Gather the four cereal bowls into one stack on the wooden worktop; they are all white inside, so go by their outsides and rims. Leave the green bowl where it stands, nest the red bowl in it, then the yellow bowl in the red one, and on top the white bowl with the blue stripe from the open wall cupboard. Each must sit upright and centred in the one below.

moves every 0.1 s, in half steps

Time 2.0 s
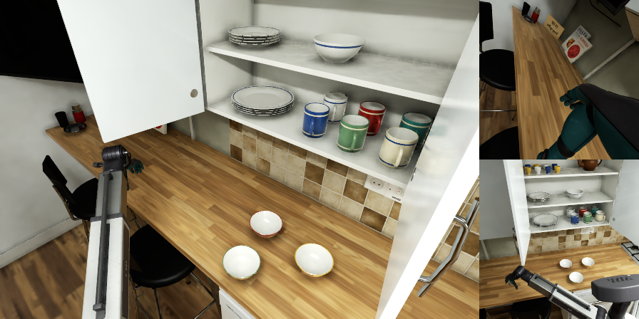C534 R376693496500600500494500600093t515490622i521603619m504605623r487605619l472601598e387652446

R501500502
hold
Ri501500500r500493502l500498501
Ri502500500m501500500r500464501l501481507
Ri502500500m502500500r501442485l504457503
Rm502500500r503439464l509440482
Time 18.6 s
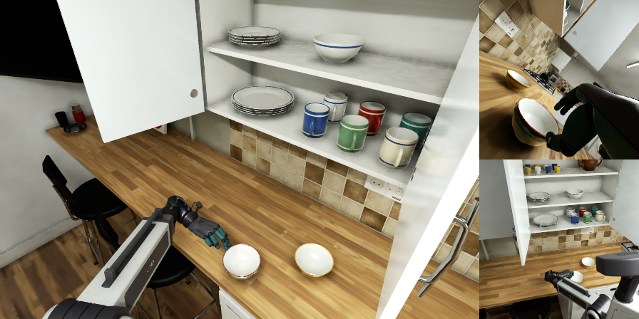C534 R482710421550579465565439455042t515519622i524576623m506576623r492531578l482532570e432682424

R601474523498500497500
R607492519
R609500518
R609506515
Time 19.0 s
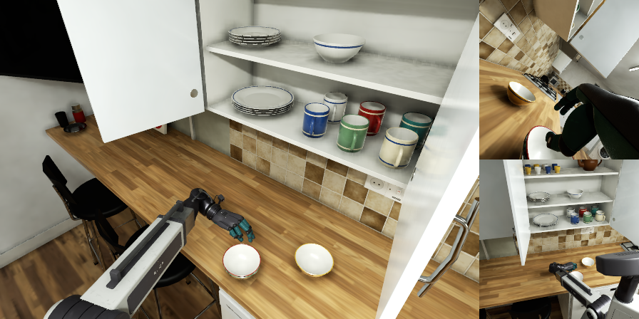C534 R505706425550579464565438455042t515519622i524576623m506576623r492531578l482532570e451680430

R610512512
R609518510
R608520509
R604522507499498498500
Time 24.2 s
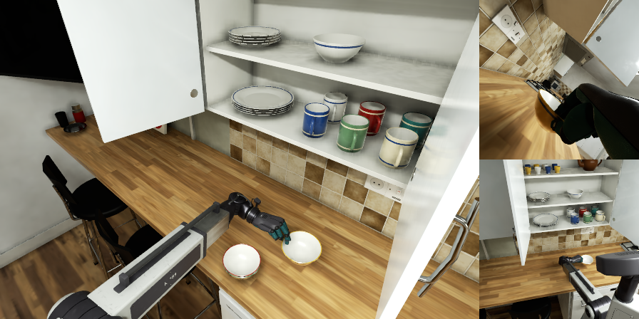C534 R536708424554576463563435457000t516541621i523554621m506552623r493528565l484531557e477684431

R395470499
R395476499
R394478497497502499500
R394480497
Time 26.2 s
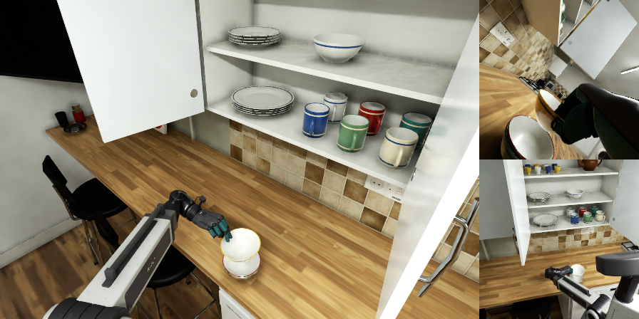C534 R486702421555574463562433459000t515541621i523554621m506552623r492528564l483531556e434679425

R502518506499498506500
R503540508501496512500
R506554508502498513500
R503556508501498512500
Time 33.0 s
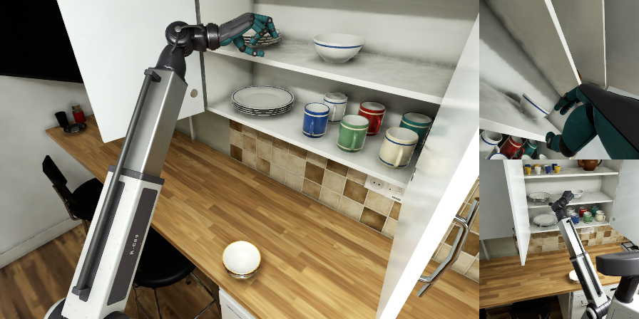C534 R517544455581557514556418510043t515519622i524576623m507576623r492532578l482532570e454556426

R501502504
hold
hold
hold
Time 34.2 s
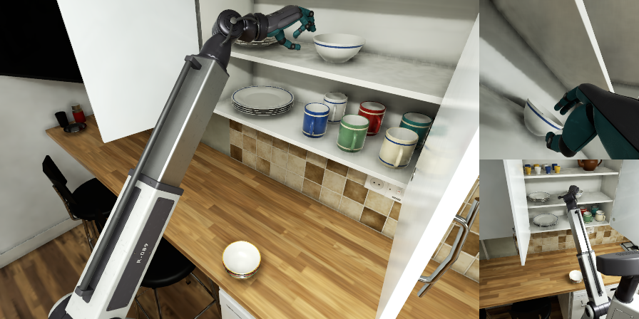C534 R544541462572563529558422524043t515519622i524576623m507576623r492532578l482532570e482549424

R522496507
R505498504500498500500
hold
hold
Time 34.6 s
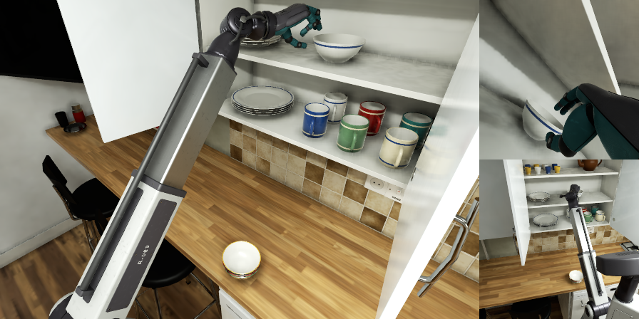C534 R547541463571563530558423525043t515519622i524576623m507576623r492532578l482532570e485548423

hold
hold
hold
R498500504
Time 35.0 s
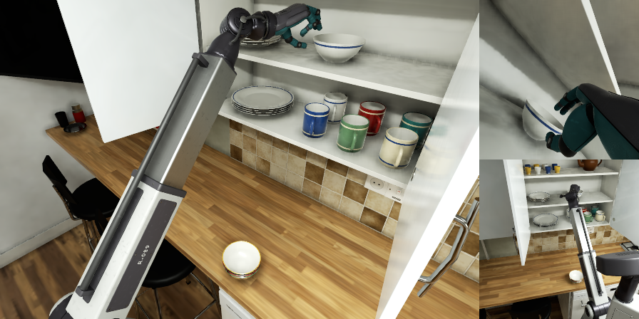C534 R547541463571563530558423525043t515519622i524576623m507576623r492532578l482532570e485548423

hold
hold
hold
R515508511498500504500t500503500i500497500m500496500
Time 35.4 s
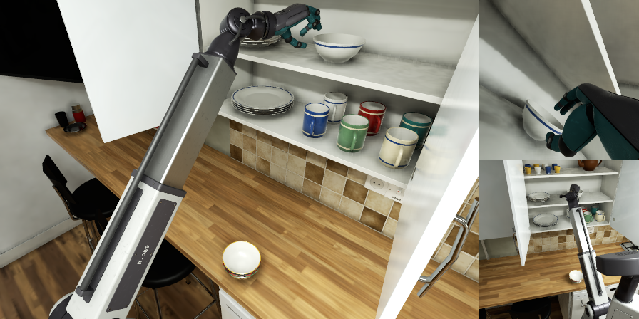C534 R547541463571563530558423525043t515519622i524576623m507576623r492532578l482532570e485548423

R531518517497500509500t500504500i500496500m500495500
R539524522497500509500t500504500i500495500m500495500
R538526520497500509500t500504500i500496500m500495500
R530522516496500508500t500504500i500496500m500495500
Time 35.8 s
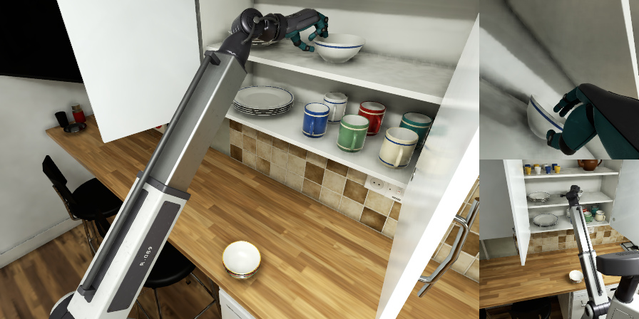C534 R554546467567569529563428527033t515523622i524571623m507571623r492532578l482532570e493548427

R521516513496500505500i500496500m500495500
R510510508499500503500t500504500i500496500m500495500
Rt500504500i500495500m500495500
Rt500504500i500495500m500495500
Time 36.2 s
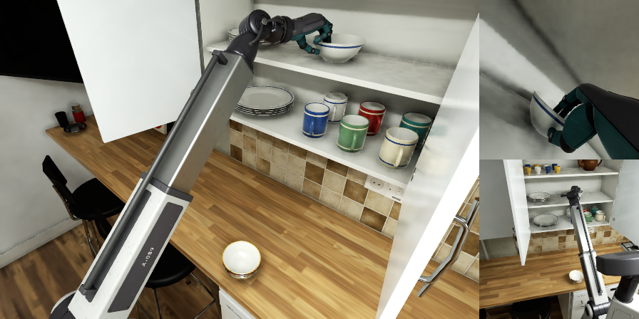C534 R557548468565571528565430528023t515527622i524566623m507564623r492532578l482532570e496549428

Rt500504500i500495499m500495500
Rt500504500i500495499m500495500
Rt500504500m500495500
Rt500504500i500499500m500495500
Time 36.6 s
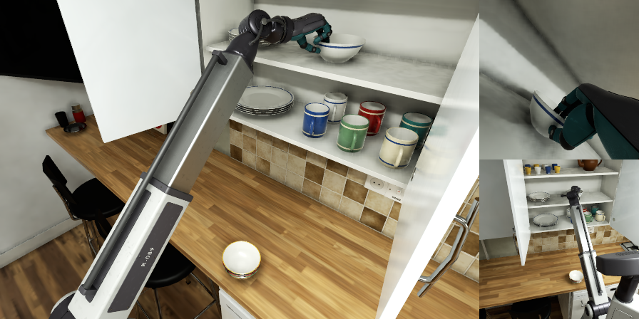C534 R557548468565571528565430528013t515531622i524559622m507558623r492532578l482532570e496549428

Rt500499500m500495500
Rt500499500m500495500
Ri500499500
hold
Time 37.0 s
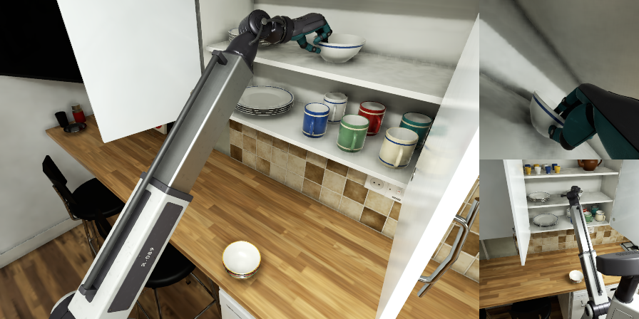C534 R557548468565571528565429528011t515531622i524560622m507553623r492532578l482532570e496549428

Ri500498500
Ri500496499
Ri500495499
hold
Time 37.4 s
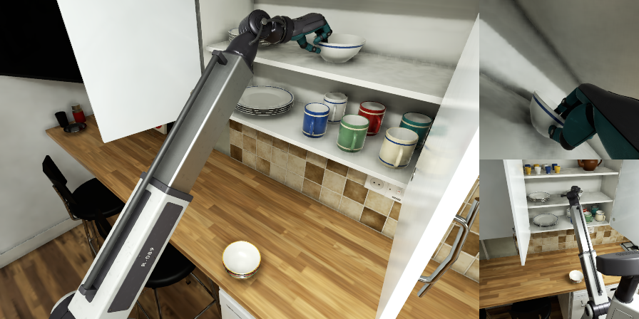C534 R557548468565571528565429528008t515531622i524556621m507552623r492532578l482532570e496549428

Ri500496499
Rt501514496i499496499m499494497r500499498l501500500
Rt500504500i500499500m500499500r500500499l500501501
Rt500506498i499498499m500498499
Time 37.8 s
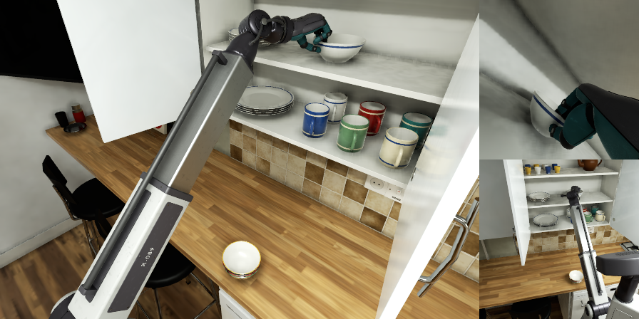C534 R557548468565571528565430528003t515533622i524552621m506550622r492531578l482532570e496549428

Rt503523490i497489495m499490494r500499497l501500498
R499498503t506538479i495481491m497481488r500499496l501499496
R496486501501500497500t507542472i494479489m498478485r500499496l502499496
R490472500r500499496l502499496
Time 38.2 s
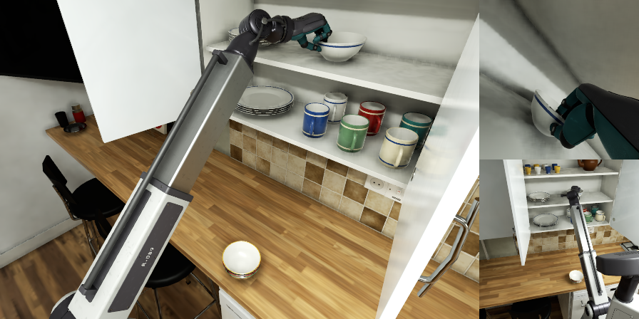C534 R557547468565571528565429528000t515536621i523549619m506548621r492531575l482531567e496548428

R483470497503500493500t507541473r500499496l502500496
R479476495503500491500r500499496l501499496
R483486497i494481490r500499496l501499496
R493496500r500499496l500499496
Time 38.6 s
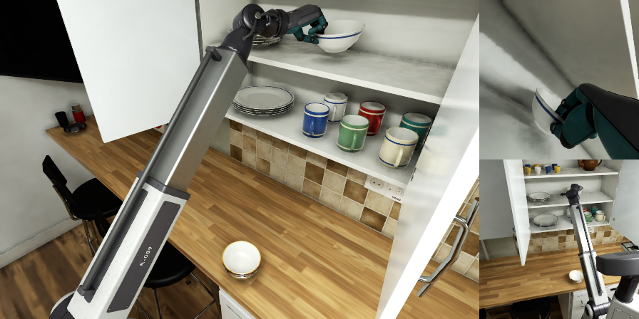C534 R554542467568568529562426527000t515536621i523549619m506548622r492529571l484530562e492546427

Rr500499496
Rr500499496
R498498501501500497500r500500496l500501499
hold
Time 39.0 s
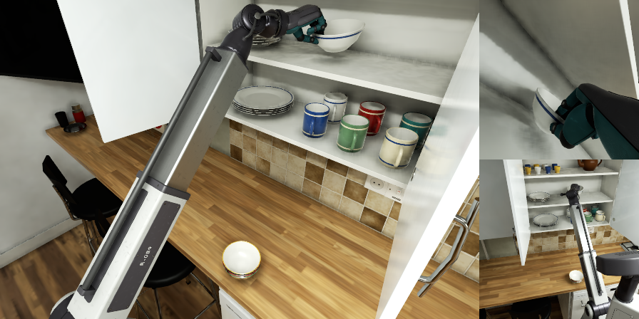C534 R554543467568567529562426527000t515536621i523549619m506548621r492528567l483530558e492546427

R488498493500504500500
R469494480498512501500r500500497l501501499
R445492462497522502500
R426492449498530504500
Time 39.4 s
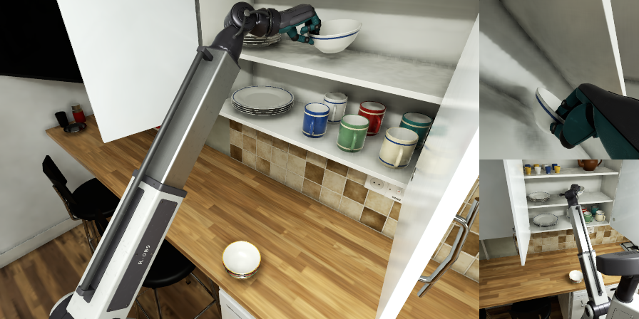C534 R550542463569568524564427523000t515536621i523549619m506548621r492529565l483531557e485545426

R418494440498534504500
R416498437495536503500
R417508438497536502500
R419522442497534502500
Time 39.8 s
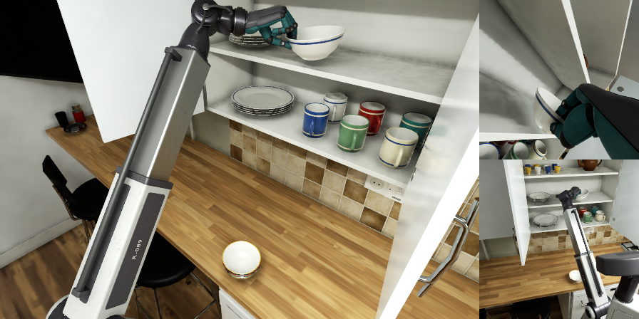C534 R530542446571571503570429506000t515536621i523549619m506548621r492529564l483531556e467544425

R425542447498532504500
R434562456499528506500
R445580465499522506500
R453592474500518507500
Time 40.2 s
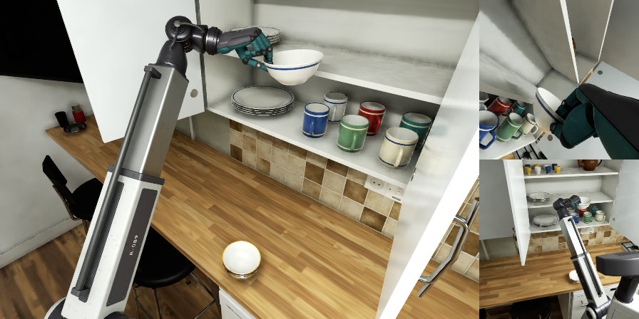C534 R517552436568572491572431493000t515536621i523549619m506548621r492529564l483531556e454555423

R462598483500516507500
R469602490502514506500
R472604495502512506500
R475604495501512504500
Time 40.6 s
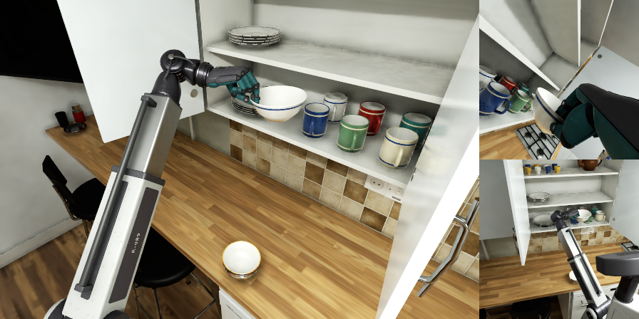C534 R508577431563576484574435483000t515536621i523549619m506548621r492529564l483531556e449574423

R476604497501512504500
R477602499501510504500
R478602500502510503500
R480604499502510503500
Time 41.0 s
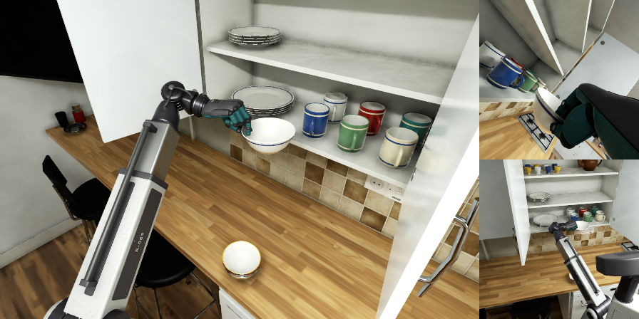C534 R503601430560577480574437476000t515536621i523549619m506548621r492529564l483531556e445594424

R480604499499510503500t506541473i495482490
R480602499499508503500
R479602497501508502500
R479604497501508502500
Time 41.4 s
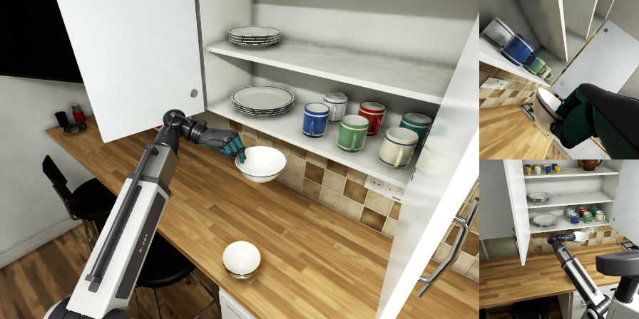C534 R499624429558578477572438471000t515536621i523549619m506548621r492529564l483531556e442613424

R478604496501508502500
R478602496501508502500
R479602495499510503500
R479602495499508503500
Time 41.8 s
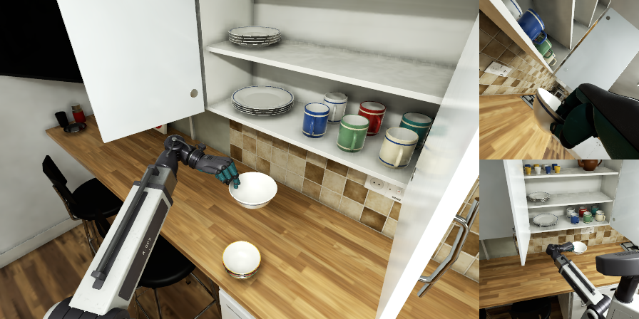C534 R494648427556579473571438465000t515536621i523549619m506548621r492529564l483531556e439633424

R479602495501508502500
R478602493501508502500
R478602493501506502500
R480602492500506500500
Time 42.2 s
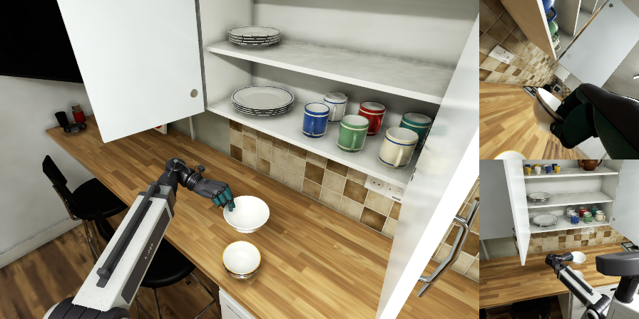C534 R489671425554579471569439461000t515536621i523549619m506548621r492529564l483531556e436651423

R483600492500506500500
R485598496499506503500
R489584498499504503500
R494562499
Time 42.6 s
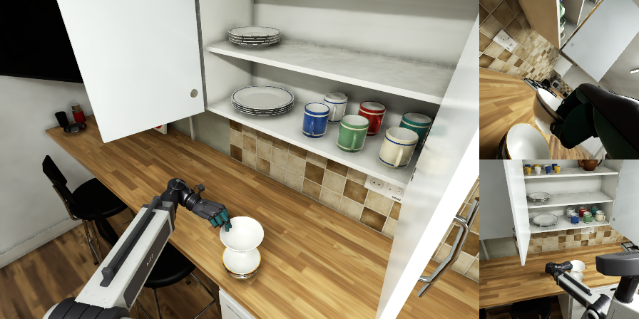C534 R486693423553579469567439458000t515536621i523549619m506548621r492529564l483531556e434669423

R497536499
hold
hold
hold
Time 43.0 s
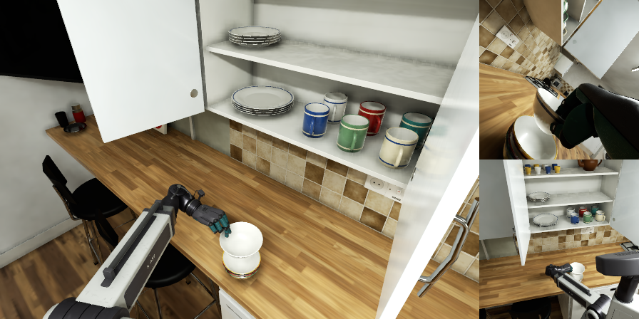C534 R486697423552580469568439458000t515536621i523549619m506548621r492529564l483531556e434672423

hold
Rt505541473i495482491m498479485
hold
hold
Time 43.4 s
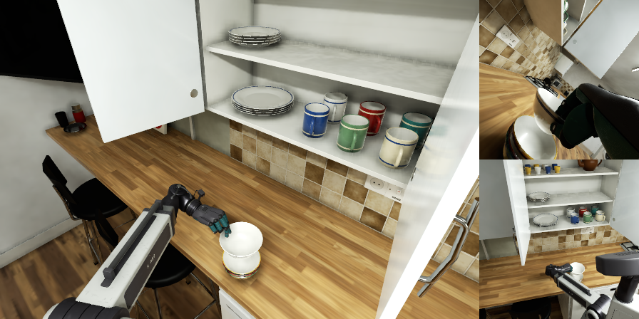C534 R486697423552580469568440458000t515536621i523549619m506548621r492529564l483531556e434672423

R500500500
hold
R501498502
hold
